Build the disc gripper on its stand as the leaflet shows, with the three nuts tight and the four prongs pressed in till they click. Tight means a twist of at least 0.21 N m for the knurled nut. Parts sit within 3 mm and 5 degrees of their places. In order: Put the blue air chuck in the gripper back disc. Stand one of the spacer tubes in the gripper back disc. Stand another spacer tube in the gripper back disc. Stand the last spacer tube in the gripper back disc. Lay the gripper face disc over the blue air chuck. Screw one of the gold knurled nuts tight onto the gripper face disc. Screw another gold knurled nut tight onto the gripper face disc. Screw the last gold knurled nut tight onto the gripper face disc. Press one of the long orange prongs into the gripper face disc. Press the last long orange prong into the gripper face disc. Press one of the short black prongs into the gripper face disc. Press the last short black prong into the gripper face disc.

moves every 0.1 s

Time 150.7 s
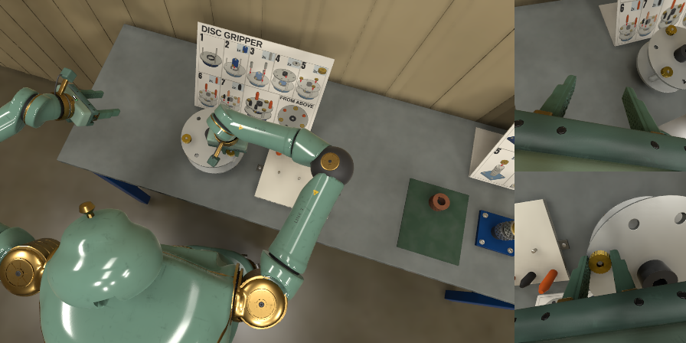C574 R482761338500600499402500521028e542687303 L398731363547576544568500427066e317691292

hold
R500499499500512500500
R500499499501533500500
R500499499501547500500
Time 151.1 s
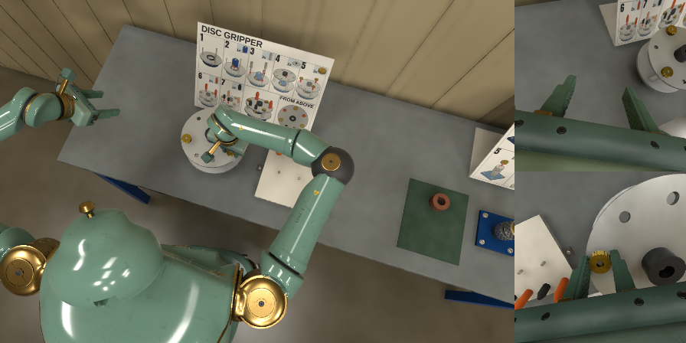C574 R482761338499600499415500552028e543688302 L398731364547576544568500427066e317691292

R500499499500550499500
R499499499500551499500
R499499499500552499500
R499499499500551499500
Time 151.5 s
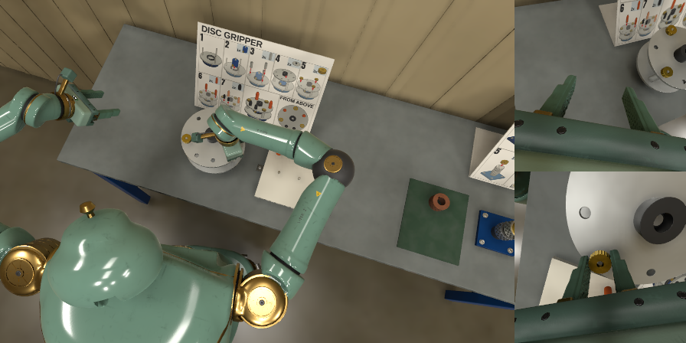C574 R482761338499600499476500597028e544692302 L399731363547576544568500427066e317691292

R499499499500551499500
R499499500500551499500
R499499500500551499500
R499499500500551499500
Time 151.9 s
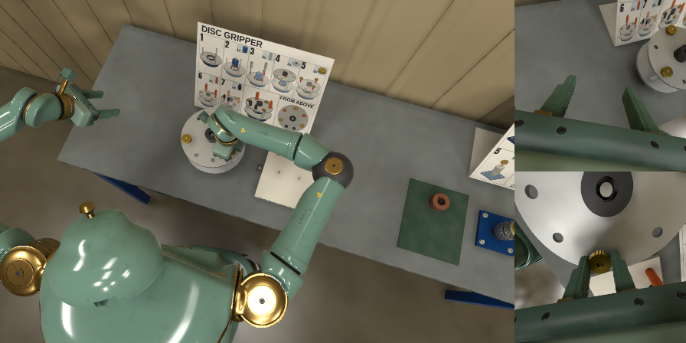C574 R482761338499600499552501586028e544695302 L399731363547576544568500427066e317691292

R499499500500551499500
R499499500501551499500e502514499
R499499500501551499500
R499499500501551500500
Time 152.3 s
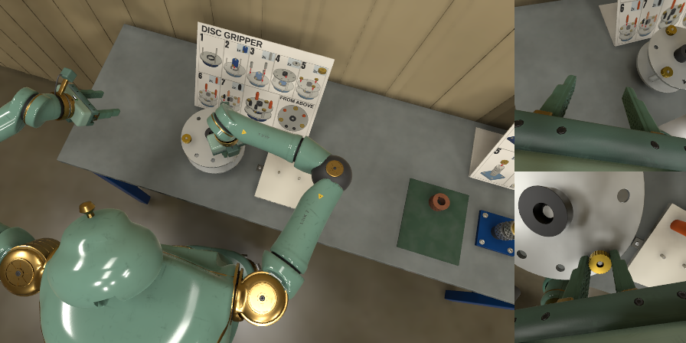C574 R482761338499600499597501524028e545701302 L399731363547576544568500427066e317691292

R499499500501551499500
R499499500501551499500
R499499500500551499500
R499499500500551499500
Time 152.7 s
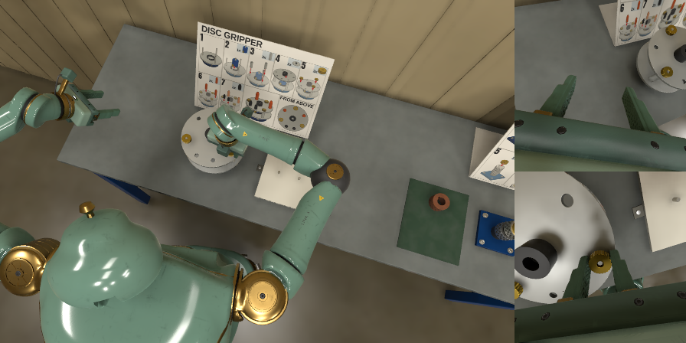C574 R482761338499600499586500449028e545706302 L399731363547576544568500427066e317691292

R499499500500551499500
R499499500500551499500
R499499500500551499500
R499499500500551499500
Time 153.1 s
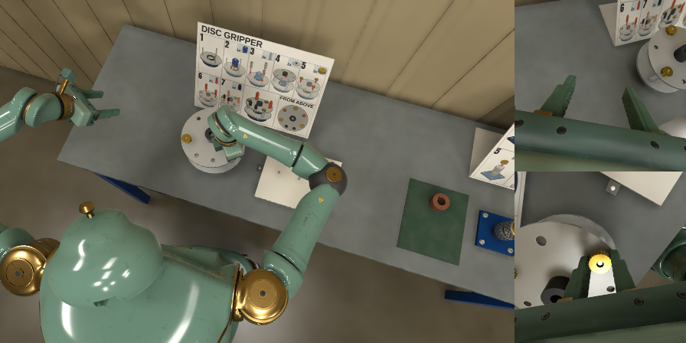C574 R482761338499600499524500403028e545711301 L399731363547576544568500427066e317691292

R499499500500551499500
R499499500500551499500
R498499500500551499500
R498499500500551500500
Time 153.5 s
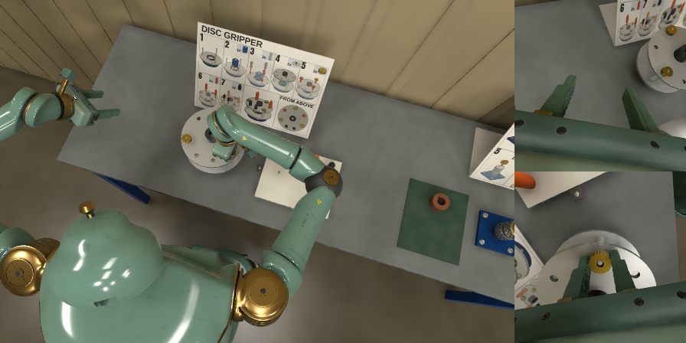C574 R482761338500600499448499414028e543717301 L399731363547576544568500427066e317691292

R498499500500551500500
R498499500500539500500
R498499500500519500500
hold
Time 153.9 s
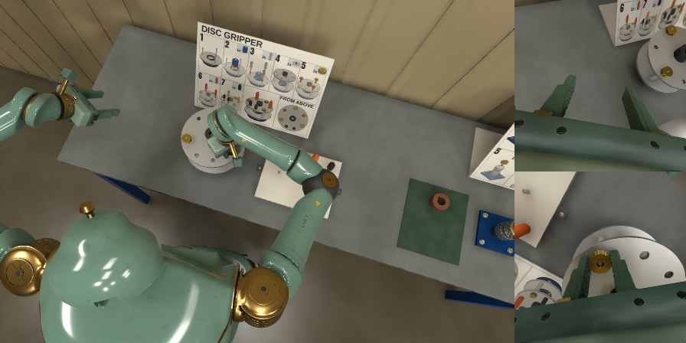C574 R482761338500600499415499447028e542721300 L399731363547576544568500427066e317691292

hold
R498499500500499500510
hold
hold
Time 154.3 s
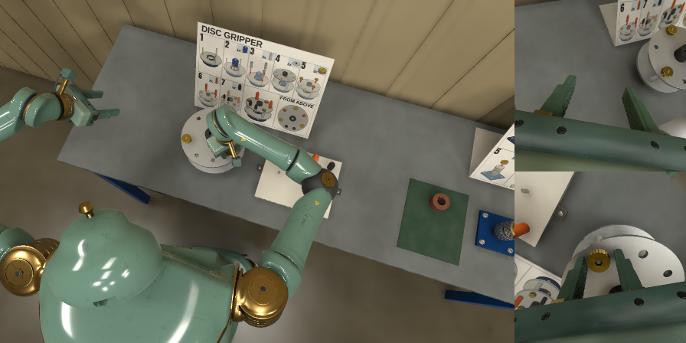C574 R482761338500600499416499446038e542721300 L398731363547576544568500427066e317691292

hold
R501499499501496500500
R500499499500477500500
R500500499500457501500
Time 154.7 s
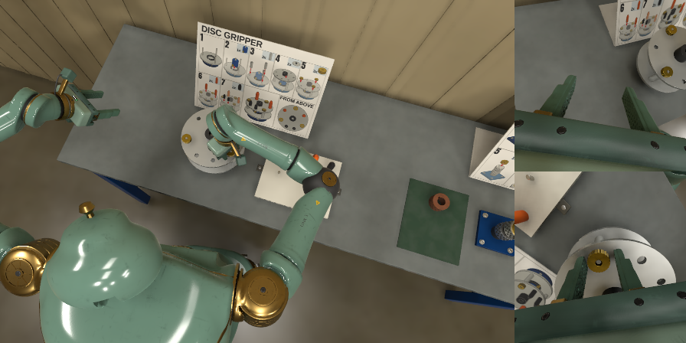C574 R482761338500600499431499428038e542720301 L398731363547576544568500427066e317691292

R500500500500448501500
R501500500500446500500e503488502
R501499500500446500500
R500499499500446501500
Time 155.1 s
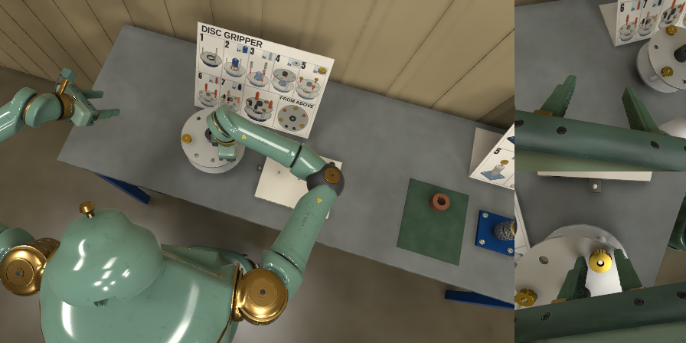C574 R482761338499600499506499400038e544714301 L398731363547576544568500427066e317692292

R500499499500447501500
R500500499500447500500
R500500500500447500500
R500499500499447501500
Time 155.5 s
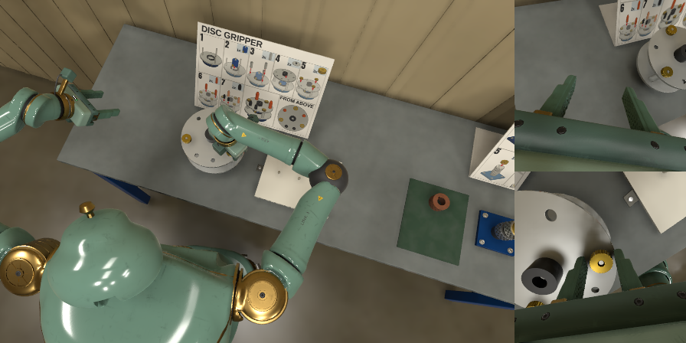C574 R482761338500600499577500437038e545708302 L398731363547576544568500427066e317692292

R501499500499447501500
R501499499500447501500
R500499499500447501500
R500499500500446501500
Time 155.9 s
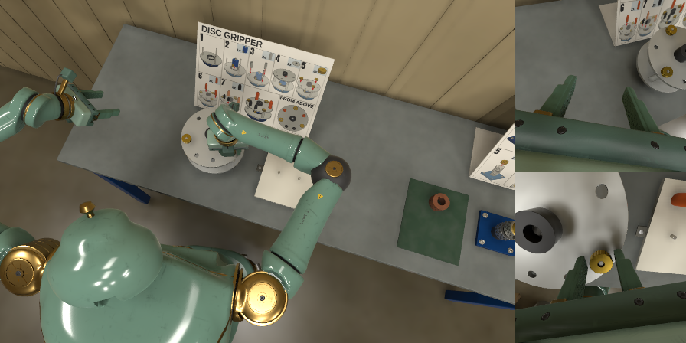C574 R482761338499600499599501513038e545702302 L398731363547576544568500427066e317692292

R500500500500446501500
R500500499500446501500
R500499499500447501500
R500499499500447500500
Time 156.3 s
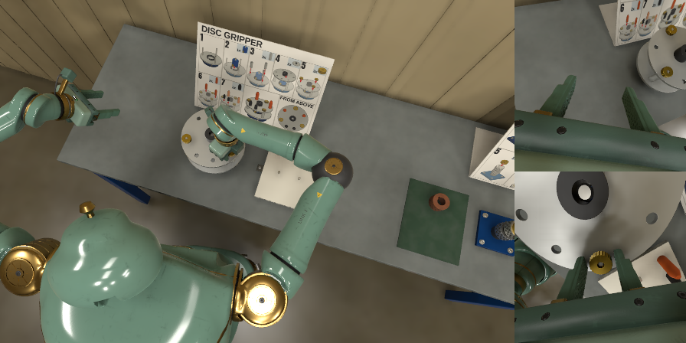C574 R482761338499600499557501582038e544697302 L398731363547576544568500427066e317692292

R500499500500447500500e499493500
R500499500500446501500
R501500499499446501500
R501500499500447501500
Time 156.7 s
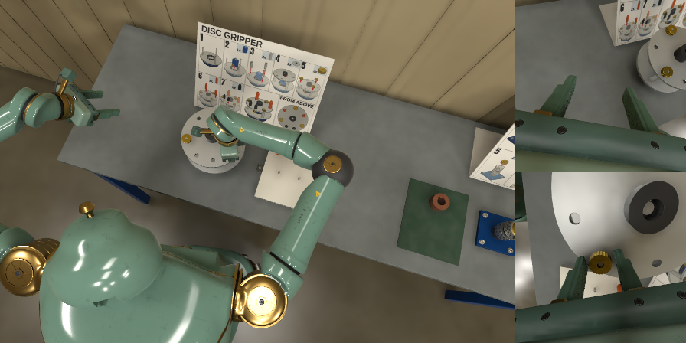C574 R482761338500600499479501598038e544693303 L398731363547576544568500427066e317691292

R500499500500447501500
R500499500500447501500
R500499500500447500500
R500500499499446500500
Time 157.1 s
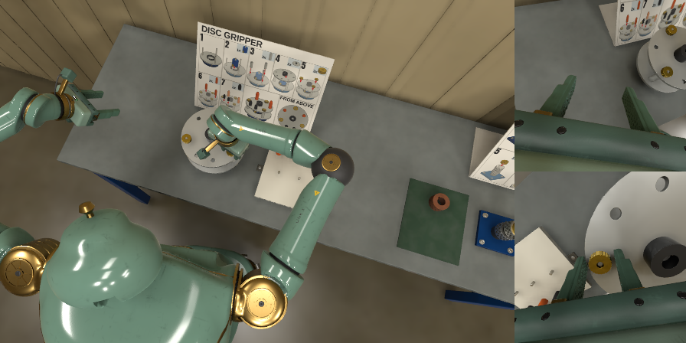C574 R482761338500600500414500551038e543689302 L398731363547576544568500427066e317691292

R500499500499446501500
R500500500500450501500
R500499499500469500500
hold
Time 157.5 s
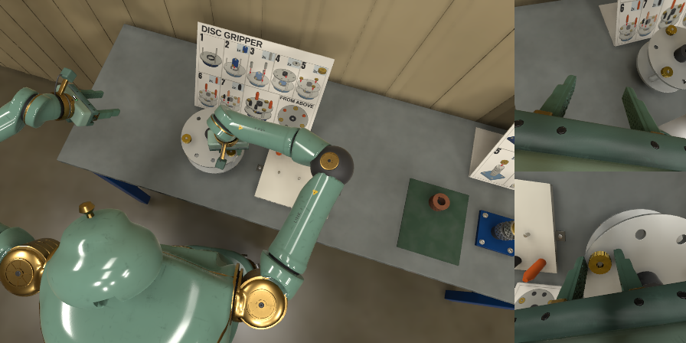C574 R482761338500600499400499495038e542686303 L398731363547576544568500427066e317691292

R500499500500499500500
R500500500500500500482
hold
hold
hold
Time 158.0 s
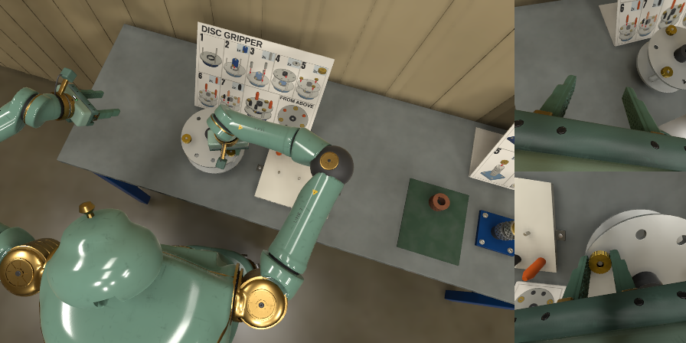C574 R482761338500600499400500495028e542686303 L399731363547576544568500427066e317691292

R500500499500504500500
R500500499500523500500
R500500499500543500500
R500500499501552499500
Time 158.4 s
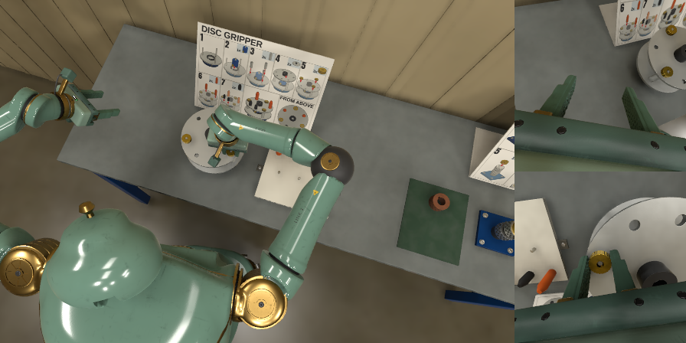C574 R482761338499600499404499529028e543687302 L398731363547576544568500427066e317691292

R500500499501554499500
R500500500500554499500
R500500499500554499500
R499500500500554499500
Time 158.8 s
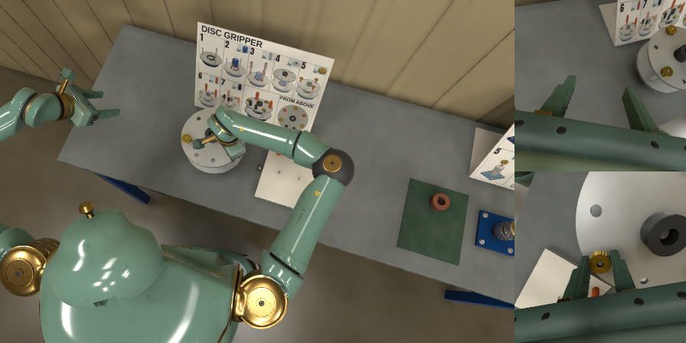C574 R482761338499600500456500590028e544691302 L398731363547576544568500427066e317691292

R499500500500554499500
R499500500500554499500e502513500
R499500500500554499500
R499500500500554499500
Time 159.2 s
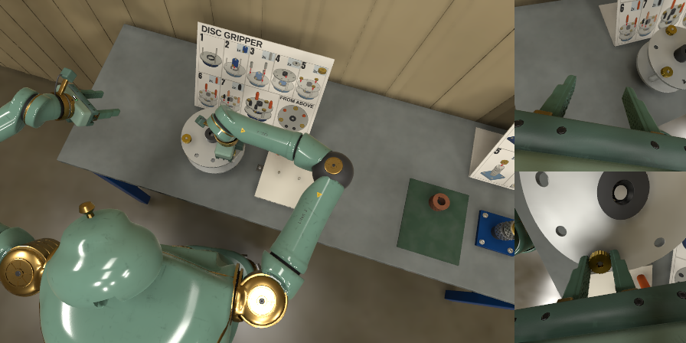C574 R482761338500600499537501593028e544696302 L399731363547576544568500427066e317691292

R499500500500553500500
R499500500501553500500
R499500500501554499500
R499500500500554499500
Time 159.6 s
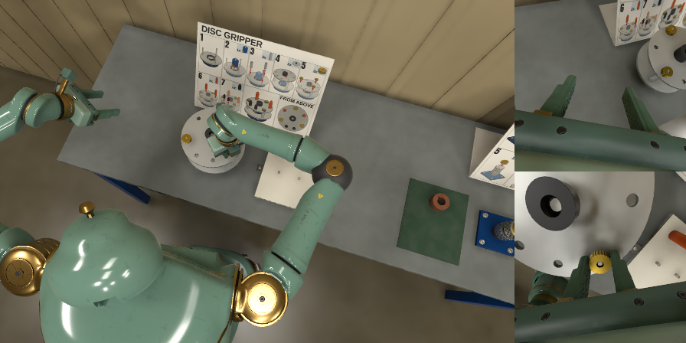C574 R482761338499600499593501536028e545700302 L399731363547576544568500427066e317691292

R499500500500554499500
R499500500501554499500
R499500500501553499500
R499500500500554499500
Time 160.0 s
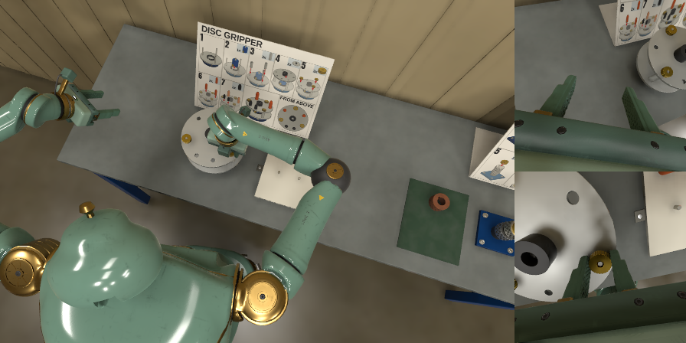C574 R482761338499600499590501456028e545705302 L399731363547576544568500427066e317691292

R499500500500554499500
R499500500500554499500
R498500500500554499500
R498500500500553499500
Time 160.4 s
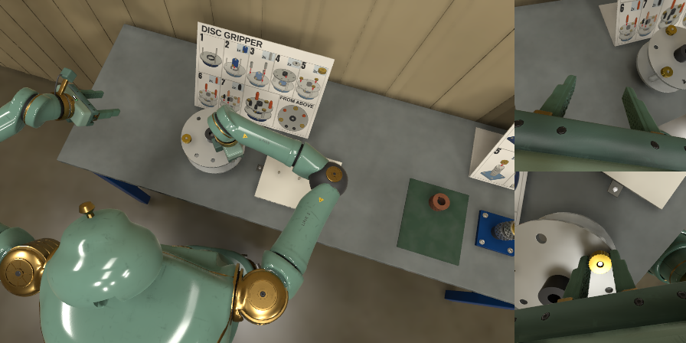C574 R482761338499600500528500404028e545711301 L399731363547576544568500427066e317691292

R498500500500554499500
R498499500500553500500
R498499500500553500500
R498499500500554500500
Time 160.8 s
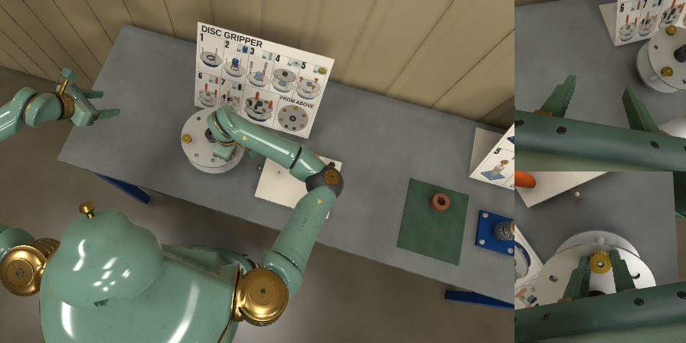C574 R482761338500600499449499414028e543717301 L399731363547576544568500427066e317691292

R498499500500550500500e494518498
R498499500500531500500
R498499500501511500500
hold
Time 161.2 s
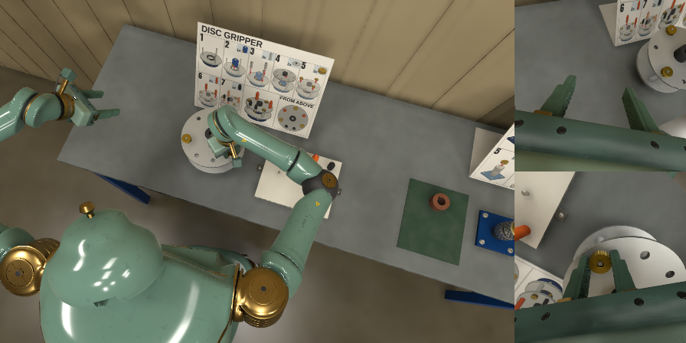C574 R482761338500600499414499448028e542722300 L399731363547576544568500427066e317691292

hold
R498499500500499500510
hold
R499500500501496500500
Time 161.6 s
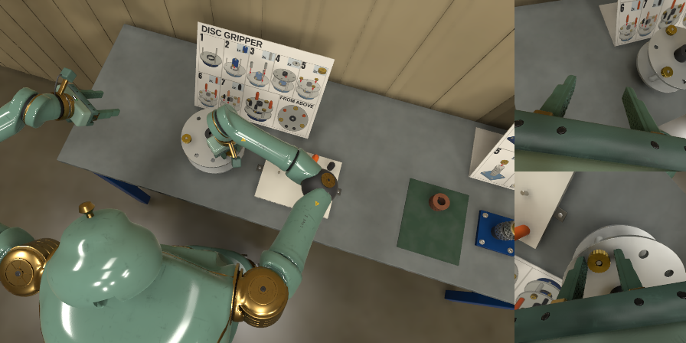C574 R482761338500600499415499448038e542722300 L398731363547576544568500427066e317691292

R500500500501477500500
R501499499500456501500
R500499499499448501500
R500500500500447500500
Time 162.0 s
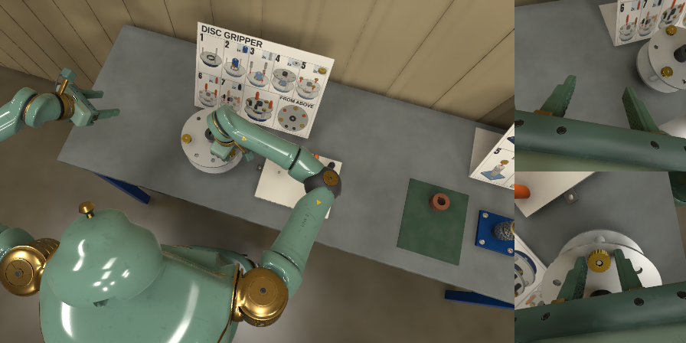C574 R482761338499600499455499411038e543717301 L398731363547576544568500427066e317691292

R501500500500447500500
R501499499500446501500
R500499499500447501500
R500499499500447501500
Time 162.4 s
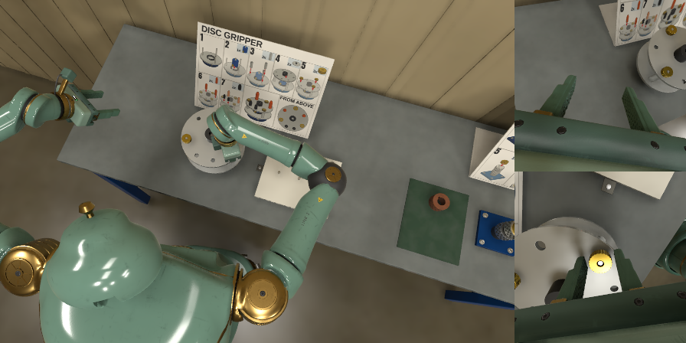C574 R482761338499600499534500406038e544711301 L398731363547576544568500427066e317691292

R500499500500447500500
R500499500500446500500
R500500500500446501500
R501500500499447501500
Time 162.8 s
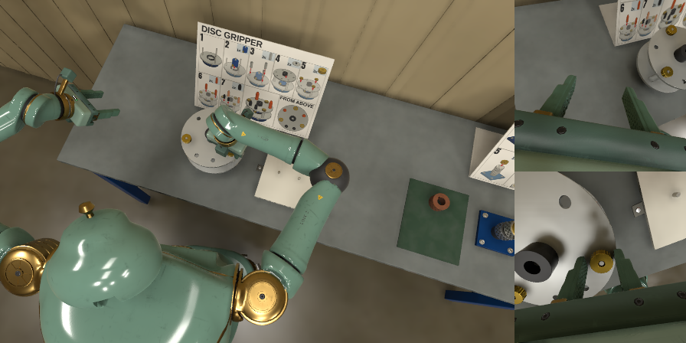C574 R482761338499600499592500461038e545704302 L398731363547576544568500427066e317691292

R501499499500446500500
R500499499500447501500
R500499500500447501500e500493500
R500500500500447501500
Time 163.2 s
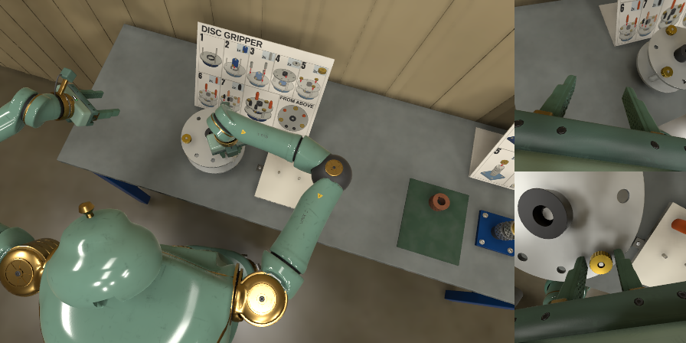C574 R482761338499600499591501541038e545700302 L398731363547576544568500427066e317691292

R500500499500446500500
R500499500500446500500
R500499500499447501500
R500500499499447501500
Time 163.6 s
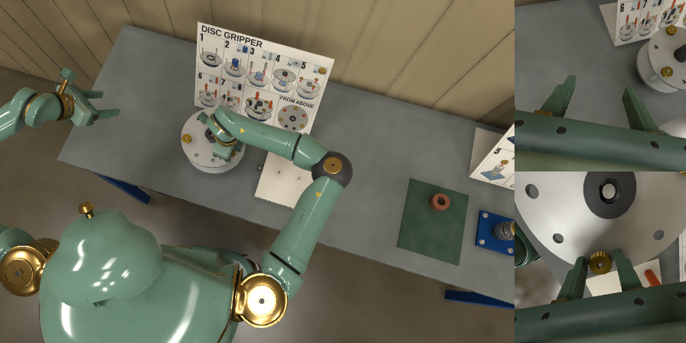C574 R482761338500600499532501595038e544695303 L398731363547576544568500427066e317691292

R501499499500446501500
R500499499500446501500
R500499500500447501500
R500500500500447500500
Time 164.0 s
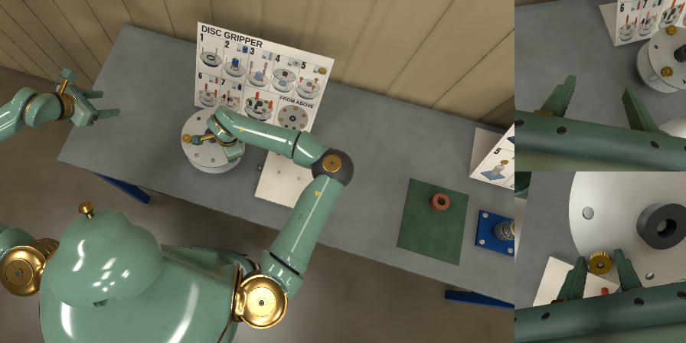C574 R482761338499600499452500588038e543691302 L398731363547576544568500427066e317691292

R501500500500447500500
R500499499499446501500
R500499499499446501500
R500499500500451500500
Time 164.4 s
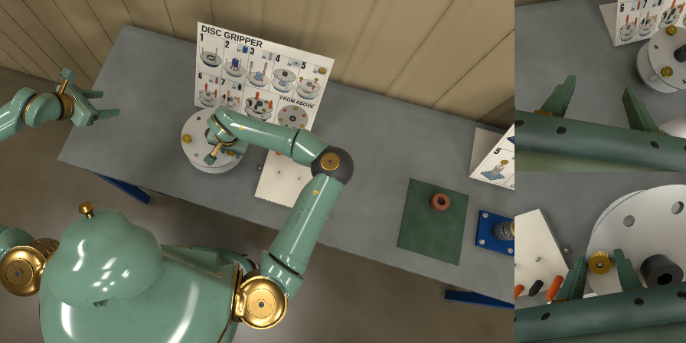C574 R482761338499600499403499524038e542687302 L398731363547576544568500427066e317691292

R500500500500470500500
R500500499500489500500
hold
R500499500500501500481
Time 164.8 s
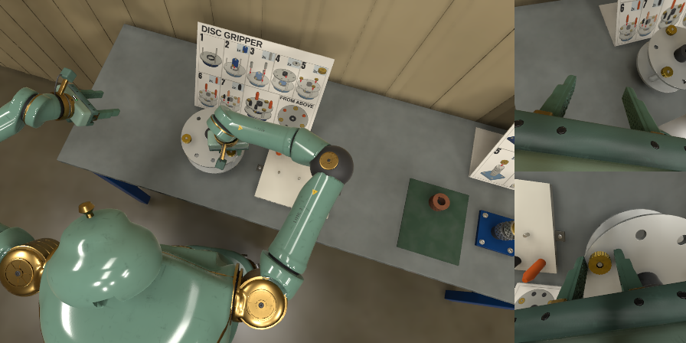C574 R482761338500600499400499497038e542686303 L398731363547576544568500427066e317691292

R500499500
hold
hold
R500500499500504500500
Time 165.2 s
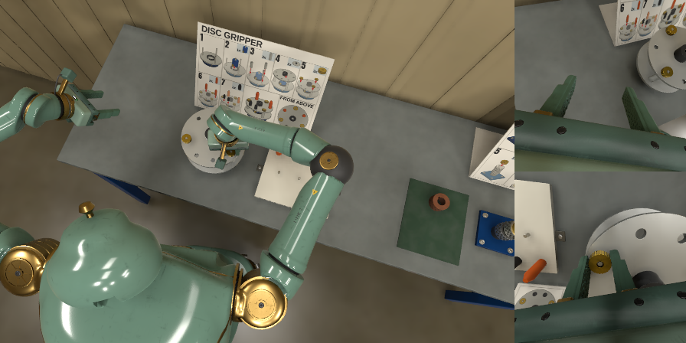C574 R482761338499600499400499497028e542686303 L398731363547576544568500427066e317691292

R500500499500523500500
R500500499500543500500
R500500499500551499500
R500500499500553499500
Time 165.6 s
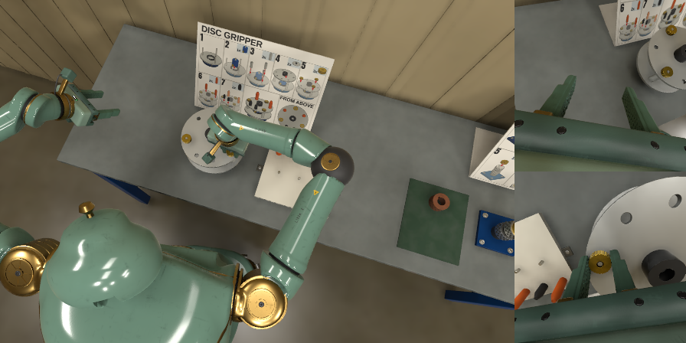C574 R482761338499600499413499550028e543688302 L398731363547576544568500427066e317691292

R500500499500554499500e503511500
R499500499500554499500
R499500499500554499500
R499500499500554499500
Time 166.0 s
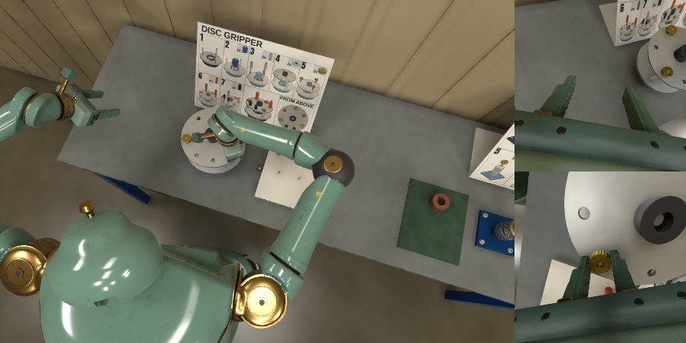C574 R482761338499600500478500598028e544692302 L399731363547576544568500427066e317691292

R499500499500553499500
R499500500500553499500
R499500500500554499500
R499500500500554499500
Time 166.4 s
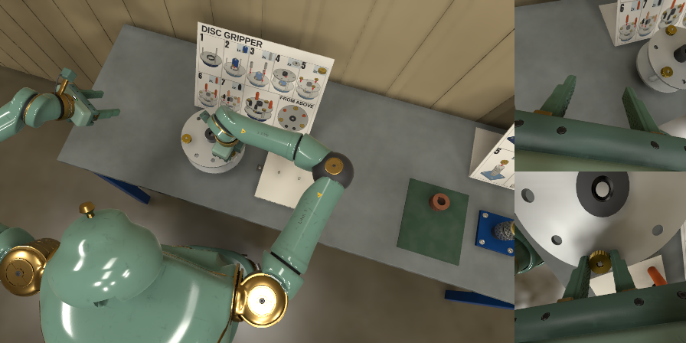C574 R482761338499600499556501583028e545696302 L399731363547576544568500427066e317691292

R499500500500554499500
R499500500500554499500
R499500500500553499500
R499500500501553499500
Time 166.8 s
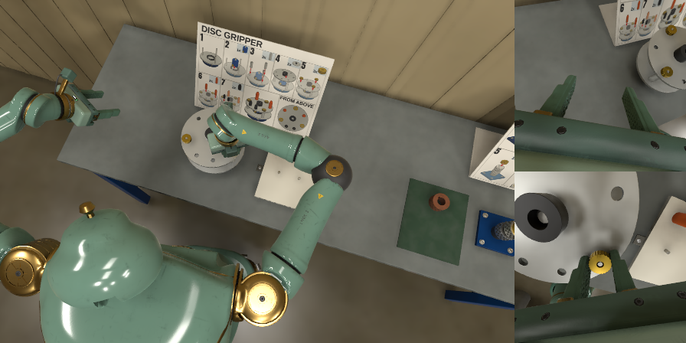C574 R482761338499600499599501515028e545701302 L399731363547576544568500427066e317691292

R499500500501554499500
R499500500500554499500
R499500500500554499500
R499500500500554499500
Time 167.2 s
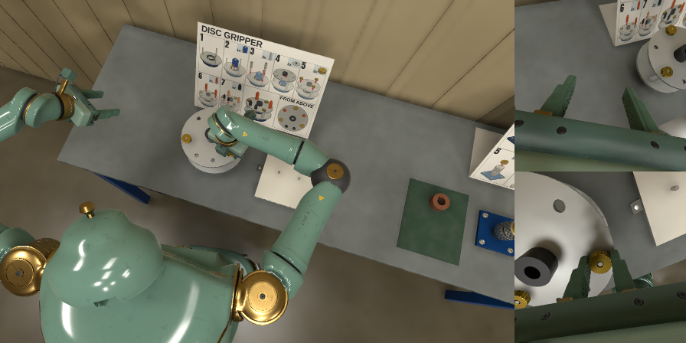C574 R482761338499600499578500437028e545706302 L399731363547576544568500427066e317691292

R499500500500554499500
R499500500500553499500e496516500
R499500500500553499500
R499500500500553499500
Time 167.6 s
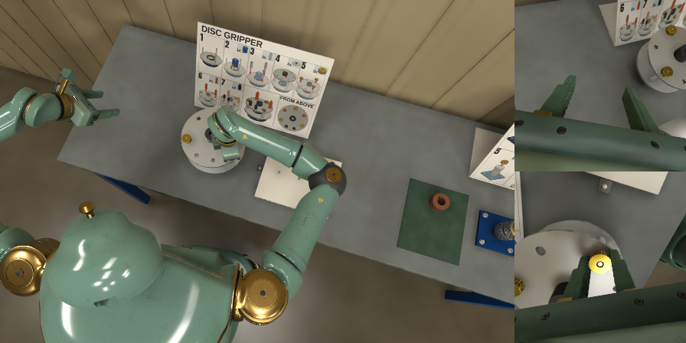C574 R482762338499600500507500400028e545713301 L398731363547576544568500427066e317692292

R498500500500554499500
R498500500500554500500
R498500500500554500500
R498500500500550500500
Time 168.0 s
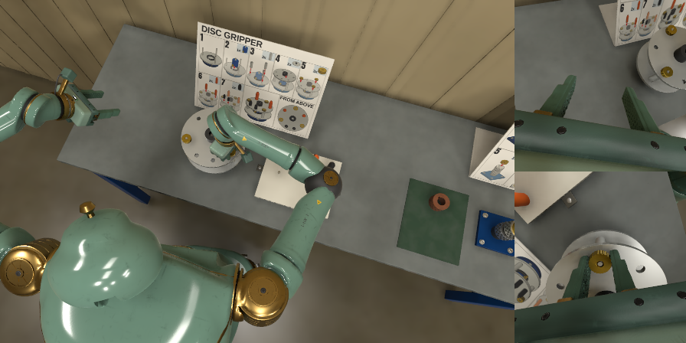C574 R482762338500600499432499427028e543719300 L399731363547576544568500427066e317692292

R498499500500531500500
R498499500500510500500
hold
R498499499500500500500
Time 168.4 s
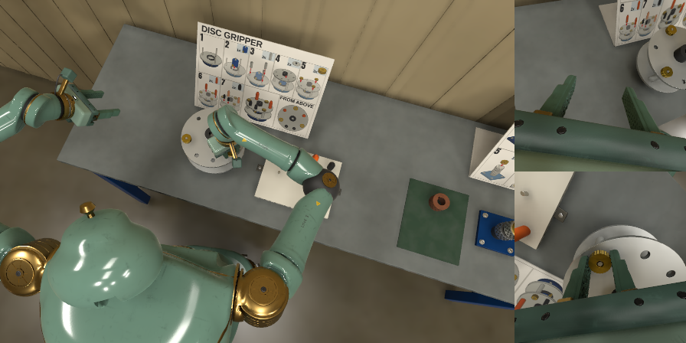C574 R482762338499600499414499449028e542721300 L399731363547576544568500427066e317692292

hold
hold
R498499499500499500510
hold
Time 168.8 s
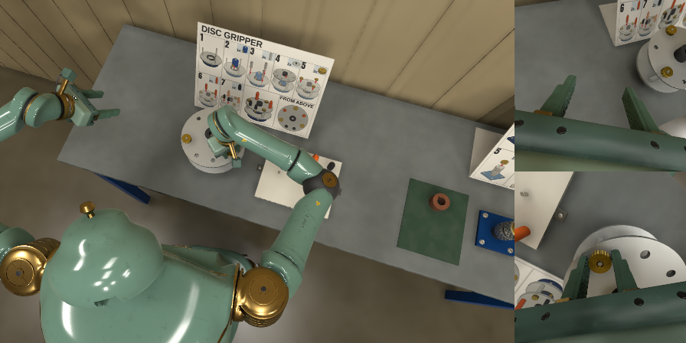C574 R482762338499600499414499449038e542721300 L399731363547576544568500427066e317692292

R499500500
hold
R501500500500496500500
R500500499500477500500
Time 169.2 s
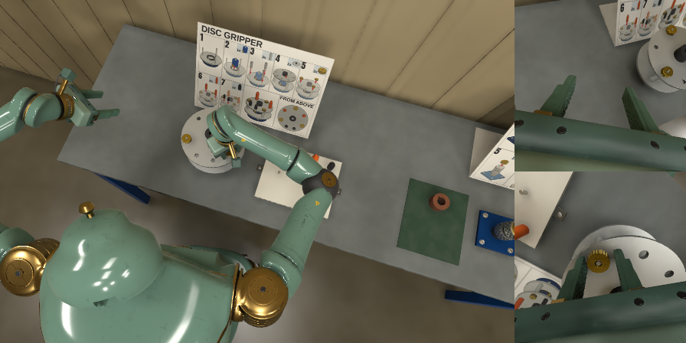C574 R482762338499600499415499447038e542721300 L398731363547576544568500427066e317692292

R500500499500457500500
R500500500500448501500
R500500500500446501500
R500500500500446500500
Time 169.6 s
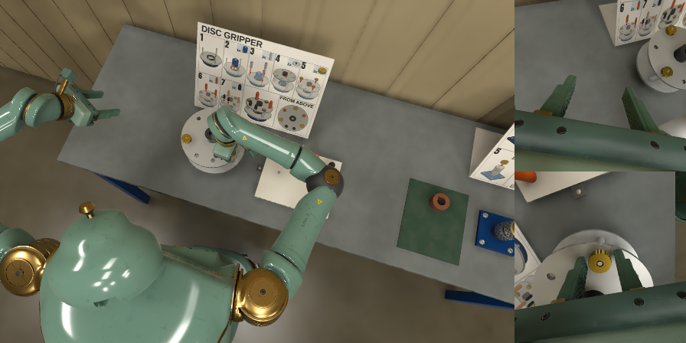C574 R482762338499600500473499404038e544715301 L399731363547576544568500427066e317692292

R499500500499447500500
R499500500499447500500
R499500499500446501500
R500500498500446501500e502491500
